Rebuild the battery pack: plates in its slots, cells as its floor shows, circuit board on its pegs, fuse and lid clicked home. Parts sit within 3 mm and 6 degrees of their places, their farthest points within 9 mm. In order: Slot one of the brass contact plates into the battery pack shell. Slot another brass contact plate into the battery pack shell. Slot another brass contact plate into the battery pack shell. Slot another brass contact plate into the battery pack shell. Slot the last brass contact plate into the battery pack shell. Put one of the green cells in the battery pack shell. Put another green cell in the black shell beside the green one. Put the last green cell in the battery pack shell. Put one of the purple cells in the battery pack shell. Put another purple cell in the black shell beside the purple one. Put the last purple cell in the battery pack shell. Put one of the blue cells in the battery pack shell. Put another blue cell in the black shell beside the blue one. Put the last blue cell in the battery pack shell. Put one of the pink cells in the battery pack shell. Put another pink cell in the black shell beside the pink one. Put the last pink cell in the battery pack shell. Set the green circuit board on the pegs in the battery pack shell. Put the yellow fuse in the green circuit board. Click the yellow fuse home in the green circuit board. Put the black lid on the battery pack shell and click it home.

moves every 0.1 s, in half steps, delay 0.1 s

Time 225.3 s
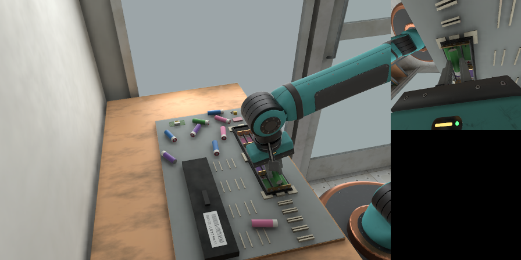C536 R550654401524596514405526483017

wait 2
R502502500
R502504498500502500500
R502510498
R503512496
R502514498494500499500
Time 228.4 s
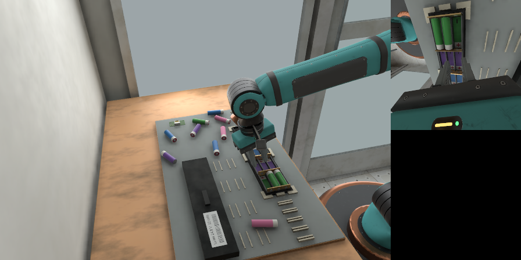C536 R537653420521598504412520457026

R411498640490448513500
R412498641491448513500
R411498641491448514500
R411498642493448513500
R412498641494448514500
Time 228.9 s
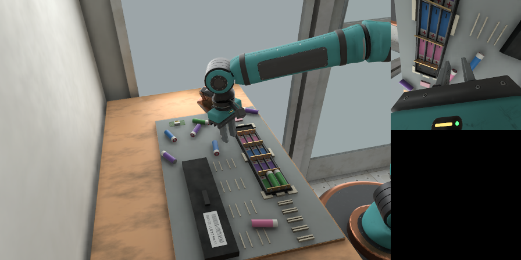C536 R517653451511599501434508425026

R413498637495450514500
R422498622497454514500
R434498603500462512500
R456502572500474509500
R475504540500484504500
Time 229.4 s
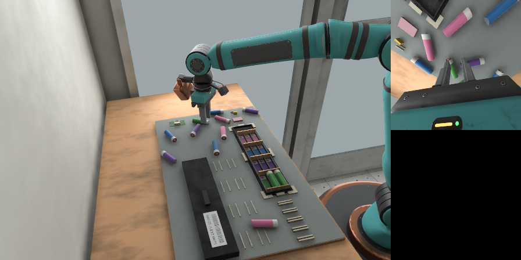C536 R500654478502600500463501407026

R492504518
R498504505
R500502500501500502500
hold
hold
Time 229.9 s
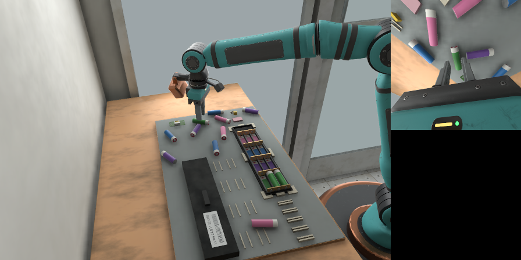C536 R497655482500600500468500405026

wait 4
R504496499
hold
hold
R503502497500502500500
R503510497500506500500
R503518497500506500500
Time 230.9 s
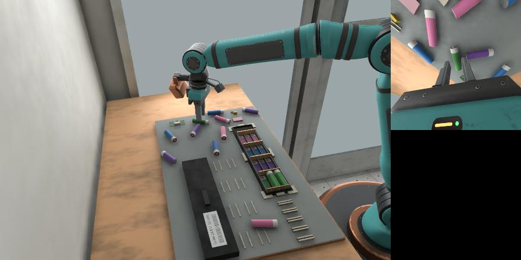C536 R497656481500600500467500406026

R504522499500506500500
R502520499
R502516499
hold
hold
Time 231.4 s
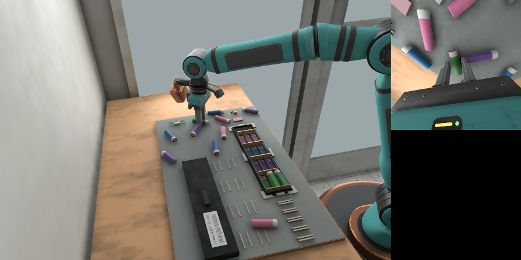C536 R497661481500600500464500407026

hold
R503496501500500500488
hold
hold
hold
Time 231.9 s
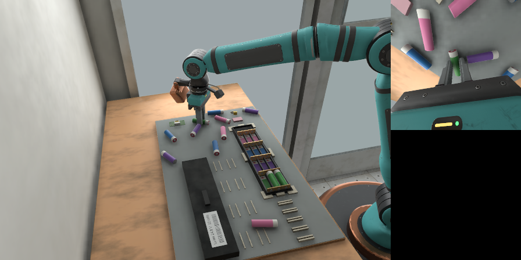C536 R497661481500600500464500407017

R504496499
R504490499
R504484499
R502472499
R505464496500496500500
R511460483502488499500
R521462466501474497500
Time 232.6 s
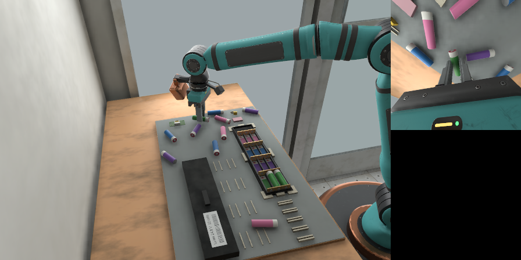C536 R498655480501600500466500406017

R539472435502454495500
R555484408501432491500
R570492384502414489500
R575496372501404486500
R580496367499402484500
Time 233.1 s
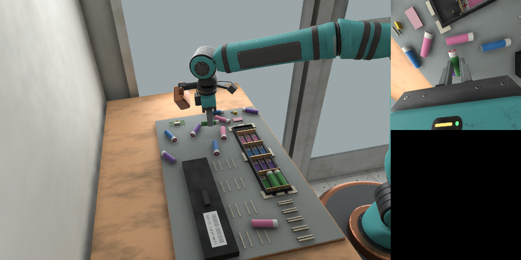C536 R509652460506600504518503402017

R579496365497400483500
R581498364494400483500
R580498364492400482500
R580498364491400479500
R581496364489402478500
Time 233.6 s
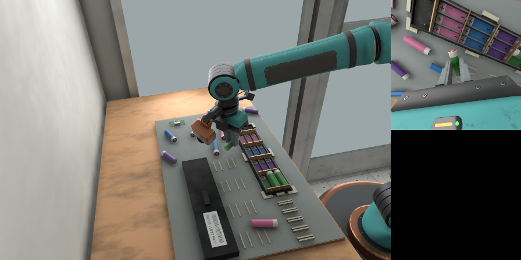C536 R527652431515598509581493442017

R579498366488402477500
R578498371485406476500
R568498388486418479500
R555498408488436483500
R535502441490458488500
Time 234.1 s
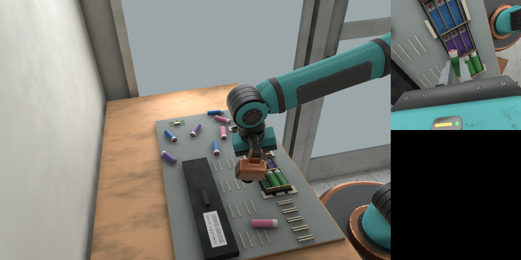C536 R542652404523596514597476506017

R520506466495478493500
R508506487497492495500
R503504495
hold
hold
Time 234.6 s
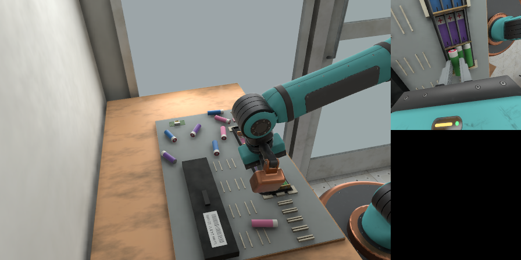C536 R544654400525596514595473517017

hold
R502500500500498502500
R502504500
R502510498
R500512498
R500514498494500499500
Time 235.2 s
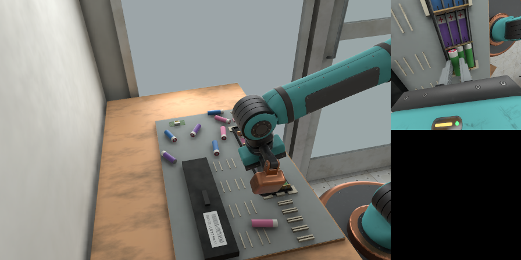C536 R544655400524596514595474518017

R502514500486500497500
R502512502484500499500
R502510500488500499500
hold
R502502500498500500500
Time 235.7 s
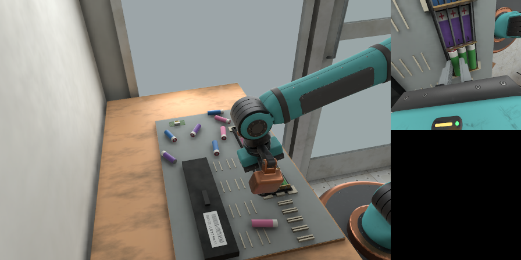C536 R544658400525597506595474520017

R502498500
hold
hold
R502498500500500500510
hold
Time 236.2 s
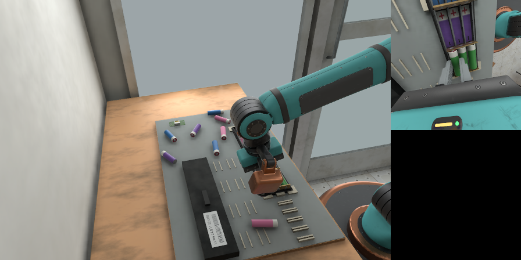C536 R544658400526597505594474520026

hold
hold
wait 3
R504492499
R502486500
R498476502
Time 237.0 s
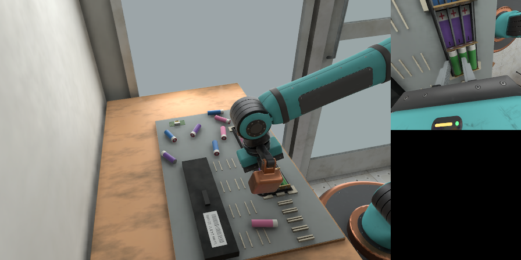C536 R544658400526596505594474520027

R487472505500498502500
R462476517497492504500
R432482531494484507500
R395490546492478508500
R372494556493474513500
